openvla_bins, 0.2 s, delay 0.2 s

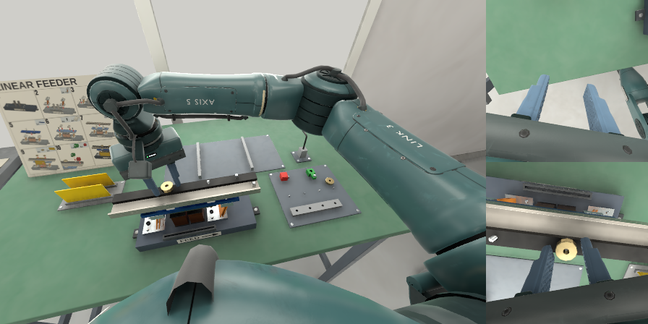R -169 50 408, 1 71 71, -84 39 -38, 35. L -463 86 274, -1 70 72, 97 18 -17, 45. Base. Head -11 45. Camera 488, 0 -71 -71

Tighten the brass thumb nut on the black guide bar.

128 128 128 128 128 128 34 128 128 128 128 128 128 105 128 128 128 128 128
